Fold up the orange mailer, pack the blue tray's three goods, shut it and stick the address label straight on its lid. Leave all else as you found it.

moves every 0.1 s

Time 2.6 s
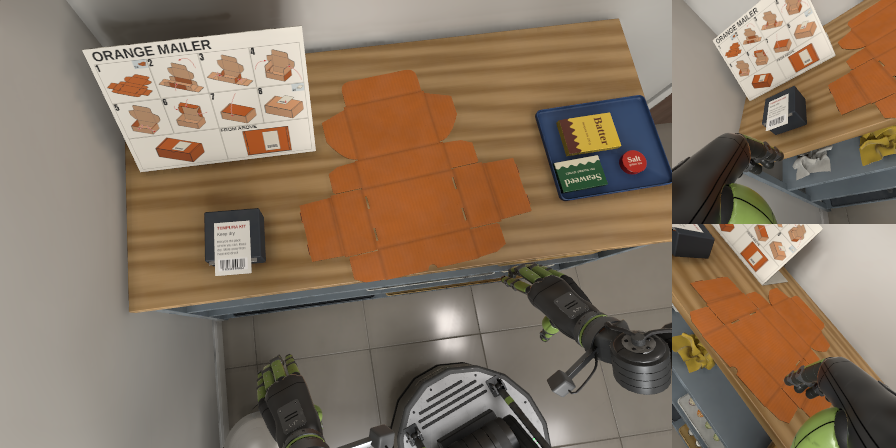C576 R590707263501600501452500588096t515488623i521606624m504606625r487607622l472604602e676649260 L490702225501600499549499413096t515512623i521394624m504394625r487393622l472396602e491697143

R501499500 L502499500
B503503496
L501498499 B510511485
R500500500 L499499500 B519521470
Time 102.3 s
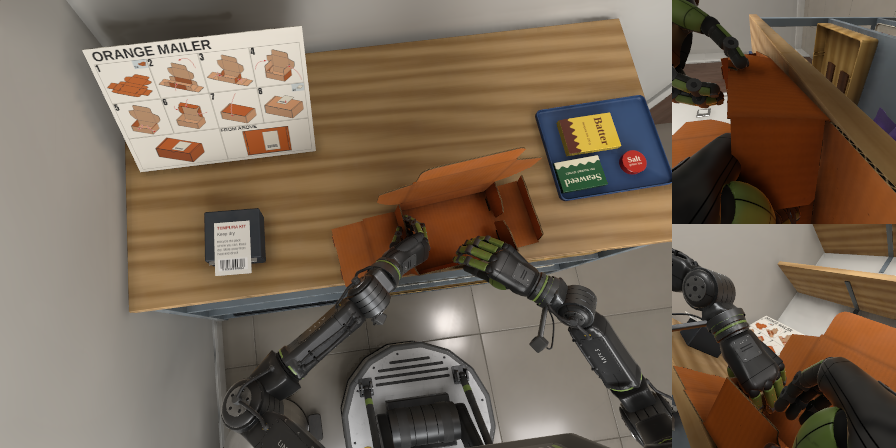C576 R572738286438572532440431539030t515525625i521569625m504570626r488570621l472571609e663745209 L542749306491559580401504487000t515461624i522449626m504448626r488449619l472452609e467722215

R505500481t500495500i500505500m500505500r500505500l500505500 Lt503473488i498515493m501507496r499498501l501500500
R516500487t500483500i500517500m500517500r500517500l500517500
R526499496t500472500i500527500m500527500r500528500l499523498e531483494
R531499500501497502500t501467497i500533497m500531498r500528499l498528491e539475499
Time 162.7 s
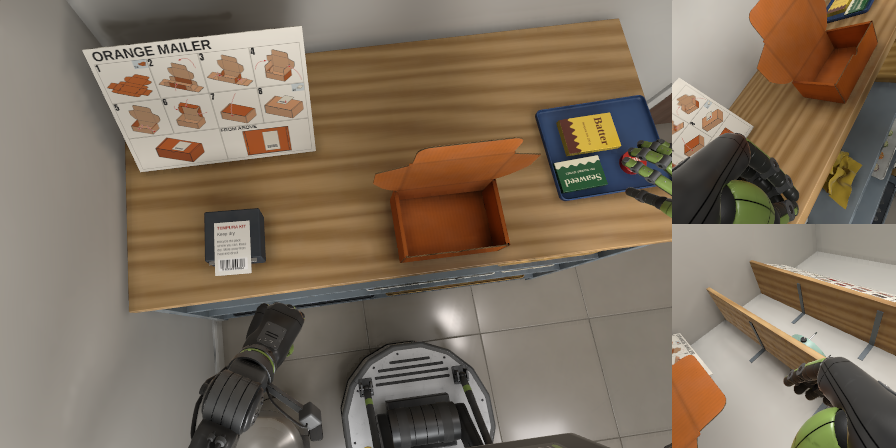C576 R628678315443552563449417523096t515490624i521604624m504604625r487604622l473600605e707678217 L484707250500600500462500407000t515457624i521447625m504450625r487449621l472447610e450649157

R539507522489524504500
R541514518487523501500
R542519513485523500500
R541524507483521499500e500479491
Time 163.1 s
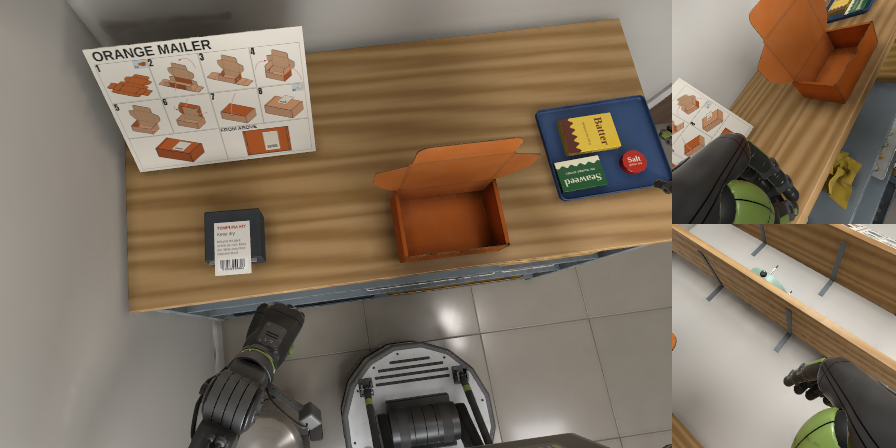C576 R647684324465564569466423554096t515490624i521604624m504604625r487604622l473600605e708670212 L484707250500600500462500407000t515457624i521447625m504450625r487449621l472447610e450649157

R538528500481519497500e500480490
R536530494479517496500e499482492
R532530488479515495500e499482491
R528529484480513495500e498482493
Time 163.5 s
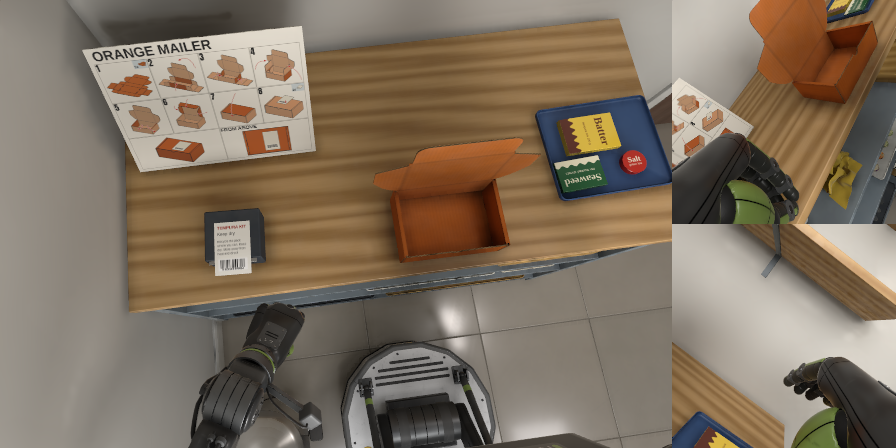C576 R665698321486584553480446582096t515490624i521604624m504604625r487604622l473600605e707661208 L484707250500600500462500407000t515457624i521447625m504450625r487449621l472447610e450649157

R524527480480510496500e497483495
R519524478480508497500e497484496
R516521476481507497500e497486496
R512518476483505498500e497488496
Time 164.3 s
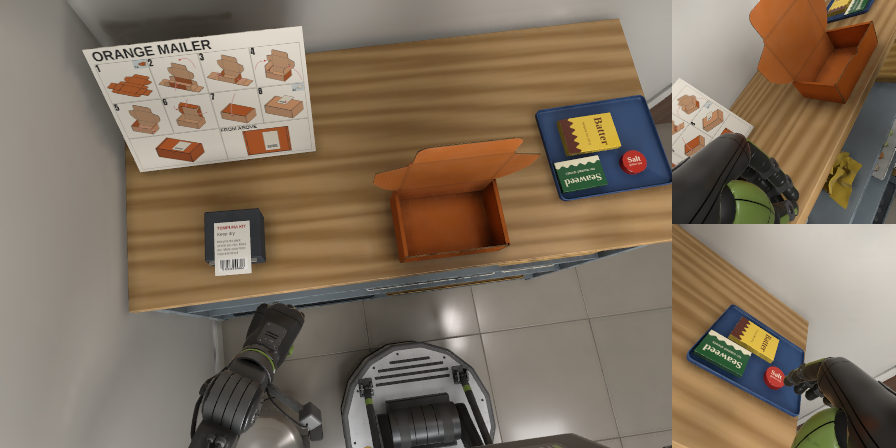C576 R678715301500600507494493600096t515490624i521604624m504604625r487604622l473600605e705650204 L484707250500600500462500407000t515457624i521447625m504450625r487449621l472447610e450649157

R501504489493501500500 Lt501496499
R501502493496500500500
R501501497498500500500
hold
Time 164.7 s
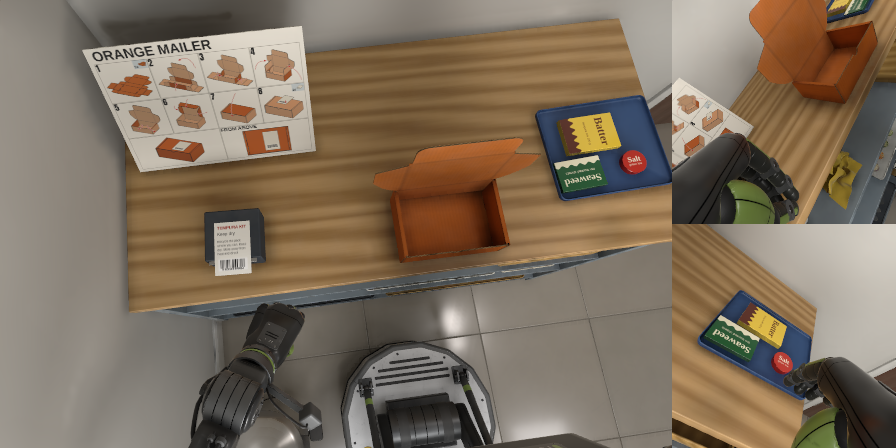C576 R679717297500600500495500600096t515490624i521604624m504604625r487604622l473600605e705649204 L484707250500600500462500407000t515457624i521447625m504450625r487449621l472447610e450649157

Lt500497499
hold
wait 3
R499500501
hold
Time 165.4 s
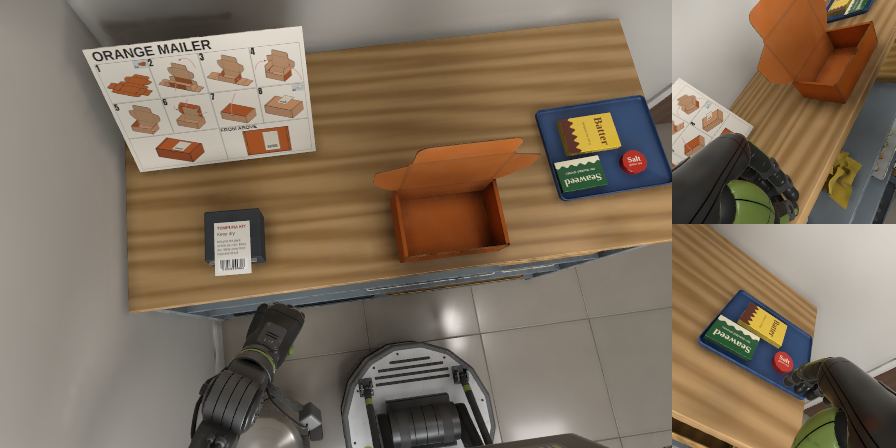C576 R679717297500600500495500600096t515490624i521604624m504604625r487604622l473600605e705649204 L484707250500600500462500407000t515457624i521447625m504450625r487449621l472447610e450649157

Lt501496499
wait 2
B500499501
R499499500 B501493507
B502483517
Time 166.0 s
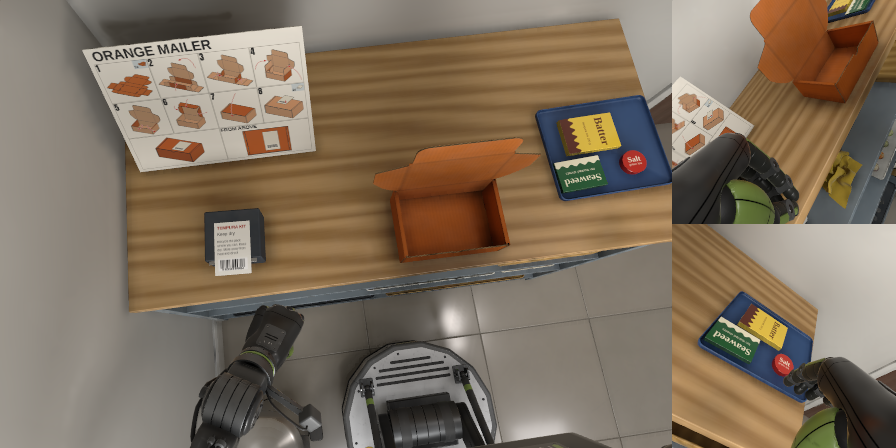C576 R678716299500600500494500600096t515490624i521604624m504604625r487604622l473600605e706649205 L484707248500600500464500407000t515457624i521447626m504450625r487449621l472447610e451649156

B503472528
Lt500497498 B504462538
B506453547
Lt500497499 B507447553
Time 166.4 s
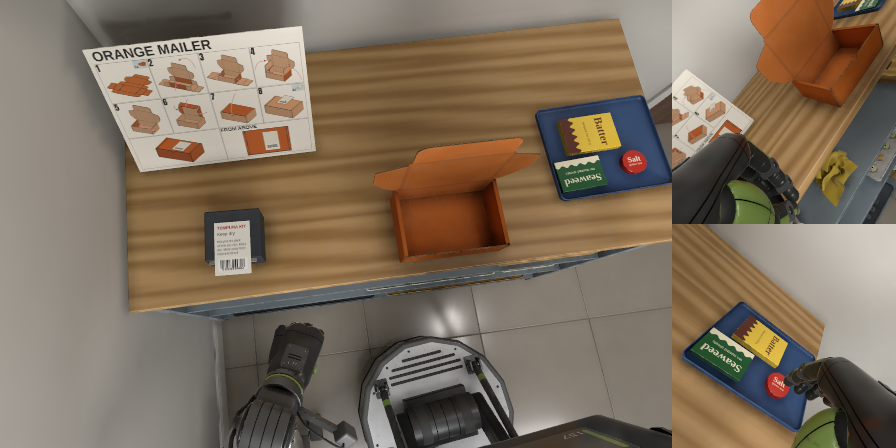C576 R680717316500600500481500598096t515490624i521604624m504604625r487604622l473600605e718650224 L494707241500600500475500403000t515457624i521447625m504450625r487449621l472447610e470649147

B508444556
B508443557
L498500501 B508444557
B507447553
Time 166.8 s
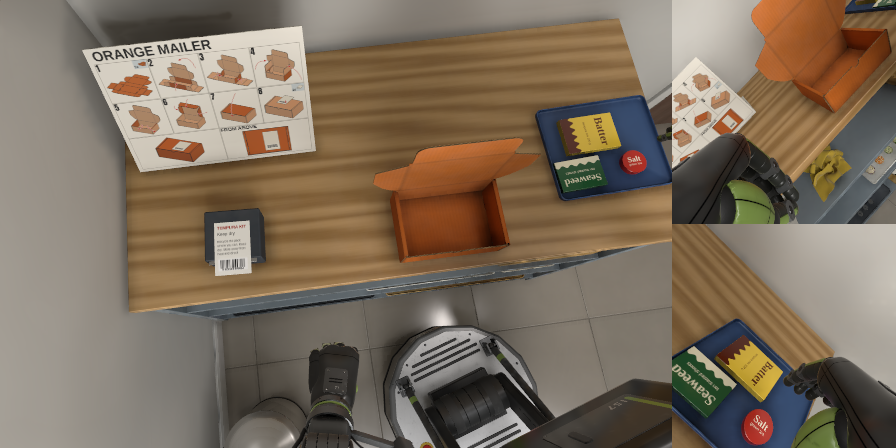C576 R679717340500600500464500593096t515490624i521604624m504604625r487604622l473600605e732649256 L509707234500600500493500400000t515457624i521447625m504450625r487449621l472447610e501649136

B506453547
Lt501496499 B505460540
B504470531
B503481520
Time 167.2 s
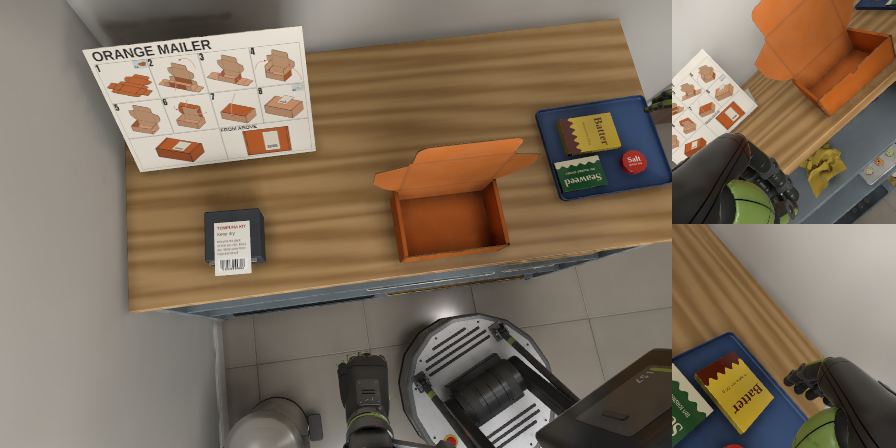C576 R677718356500600500454500589096t515490624i521604624m504604625r487604622l473600605e738649280 L519707231500600500504500400000t515457624i521447625m504450625r487449621l472447610e525649132

B501492508
hold
hold
hold
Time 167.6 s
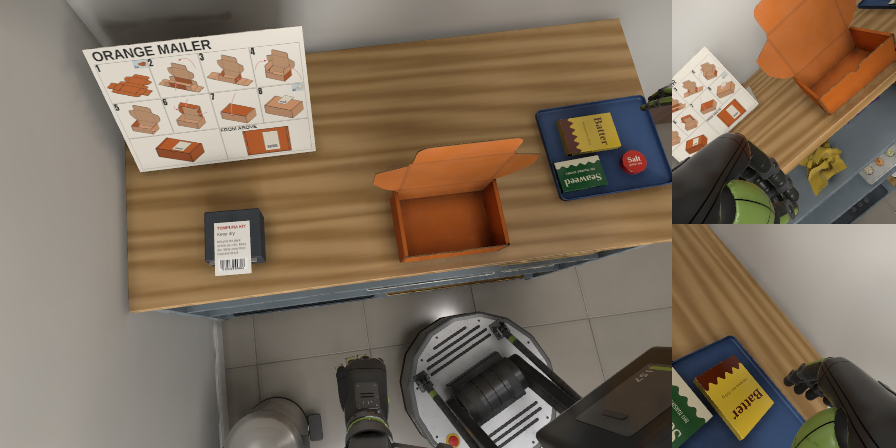C576 R675717356500600500453500588096t515490624i521604624m504604625r487604622l473600605e739649283 L518707230500600500505500400000t515457624i521447625m504450625r487449621l472447610e528649132

Lt500497499
hold
hold
hold
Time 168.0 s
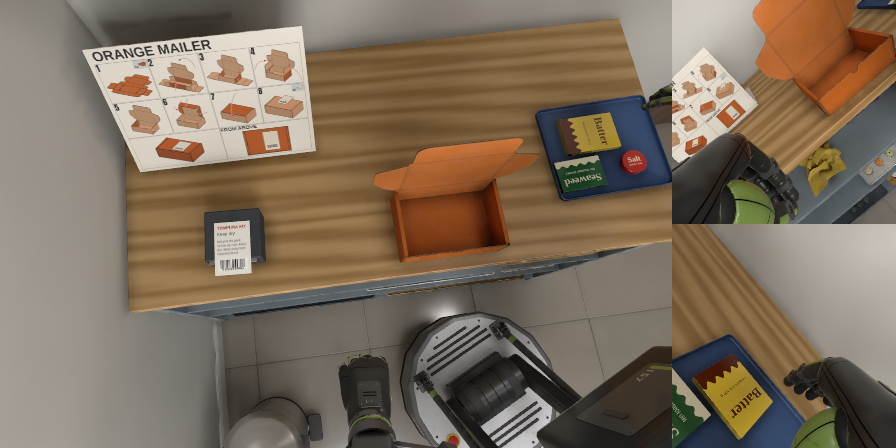C576 R676717356500600500454500589096t515490624i521604624m504604625r487604622l473600605e739649282 L519707231500600500505500400000t515457624i521447625m504450625r487449621l472447610e527649132

hold
R490515510500506500500t500498500i500502500m500502500r500503500l499505497
R482532522500511500500t500497499i500503499m500503499r500503499
R483536525500513500500
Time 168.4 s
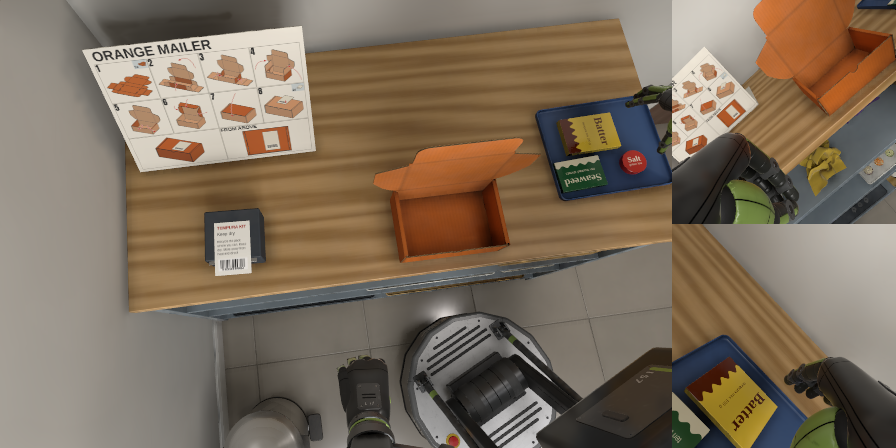C576 R670726362500600500463500593096t515487623i521606624m504607625r487607621l473601604e738661289 L519707230500600500505500400000t515457624i521447625m504450625r487449621l472447610e527649132

R487532523500513500500e487595519
R488531520500512500500
R486536517501510500500
R488542513501509499500
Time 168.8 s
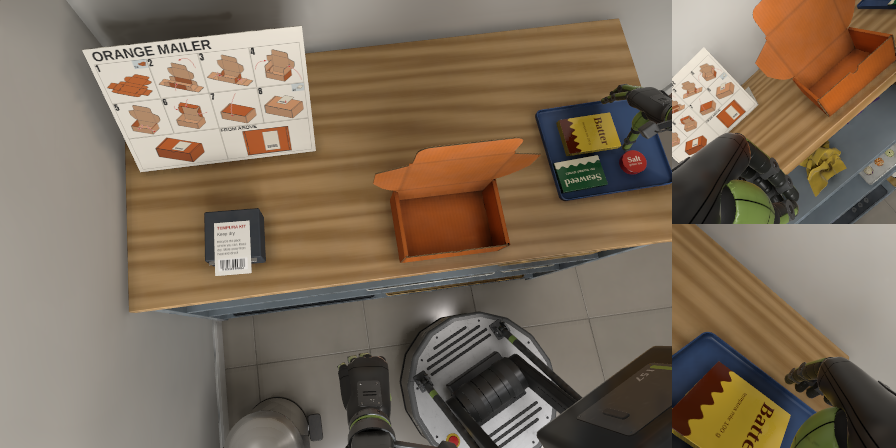C576 R665742370499600499479501598096t515487623i522607623m504607624r487607621l472602604e730695296 L519707231500600500505500400000t515457624i521447625m504450625r487449621l472447610e527649132

R493538507501506499500
R497529502
R500519499
R499511499t500501500i500498501m500501500r500497501l500501499
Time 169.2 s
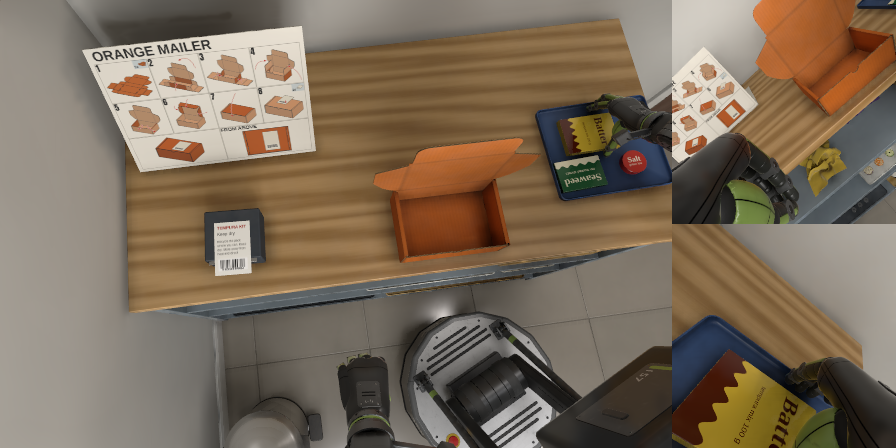C576 R664753371500600500482500598096t515487623i522607623m504607624r487607621l472602604e726704296 L519707231500600500505500400000t515457624i521447625m504450625r487449621l472447610e527649132

R495505500t500508502i499497501m500499500
R492501501t500504501i500496501m500496501r500496501l499500500
R491500501t500502501i500497501r500497500
R493500501i500498501m501497501l499502499
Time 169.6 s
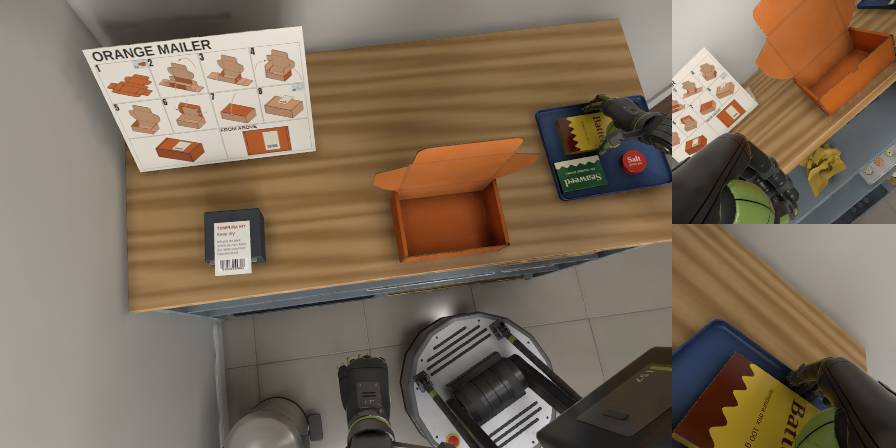C576 R661754372500600501482499598096t515490624i521603625m503605625r487602622l472599605e723706297 L519707231500600500505500400000t515457624i521447625m504450625r487449621l472447610e527649132

R496501501t500505501i500496501r500495500l500499501
Rt500514503i500492502m501496501r500495500l500498501
R499501499t501519503i500491502m501495501
Rt501518502i500492501
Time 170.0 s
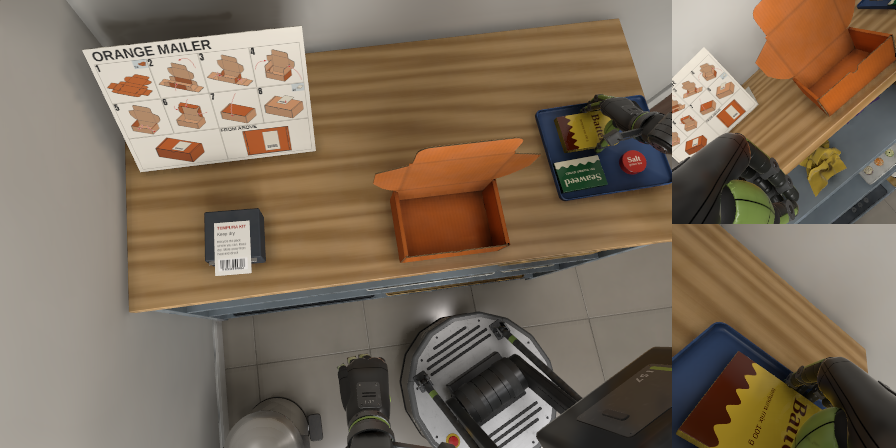C576 R660754372500600501482499598090t515497625i521599626m503603625r487599622l472597606e722707297 L519707231500600500505500400000t515457624i521447625m504450625r487449621l472447610e527649132

Rt501525502i499487502m501492501r500496501
R500501498t501524501i499485502r500495501
Rt501524501i499485502
Ri500484502
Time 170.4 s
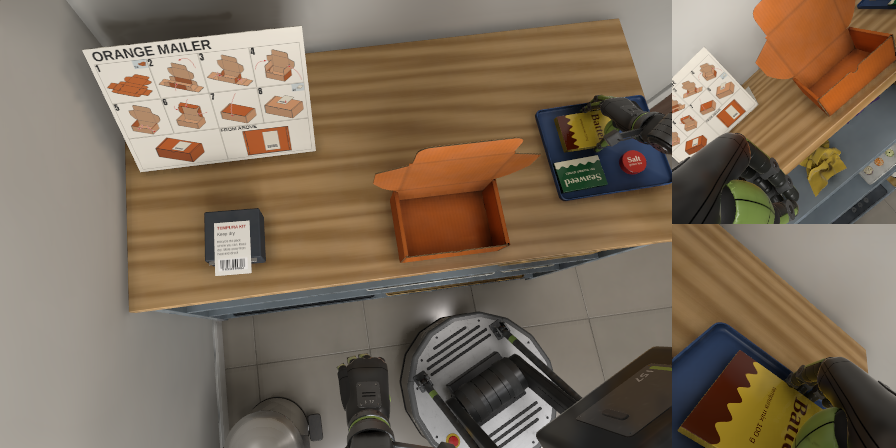C576 R660754372500600501482499598086t515499626i521599626m504600626r487599622l472597606e723707297 L519707231500600500505500400000t515457624i521447625m504450625r487449621l472447610e527649132

hold
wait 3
R500500499
R500495499
R500487499
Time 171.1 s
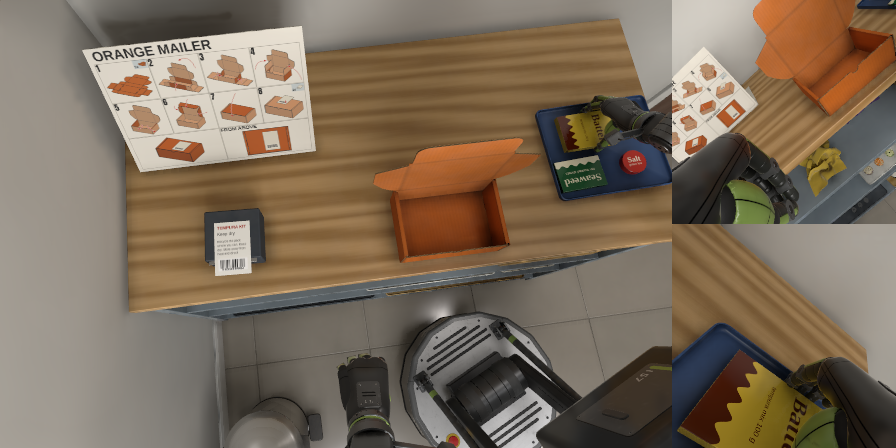C576 R660753371500600500482500598085t515499625i521598626m504599626r487599622l472597606e723707297 L519707231500600500505500400000t515457624i521447625m504450625r487449621l472447610e527649132

R501475500
R501466499
R500464498500499500500
R498465496500497500500m499497500r501495501
